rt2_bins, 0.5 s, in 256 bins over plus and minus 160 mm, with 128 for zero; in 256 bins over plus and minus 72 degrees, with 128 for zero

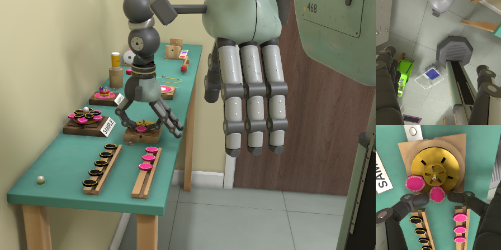R 420 -326 34, 2 -3 -100, -93 36 -3, 27, tips 0 -23 129, 23 98 133, 0 21 131, -23 98 133. L 404 269 311, 0 0 -100, 0 -100 0, 126, tips 0 76 145, 23 -74 147, 0 -74 147, -23 -74 147. Base. Camera 570 704 488, -24 -89 -39, -97 24 4

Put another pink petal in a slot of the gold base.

0 129 142 150 128 127 110 200 128 128 128 128 128 128 128 128 128 128 128 128 128 128 128 128 128 128 0 128 128 128 128 128 128 128 128 128 128 128 128 128 128 128
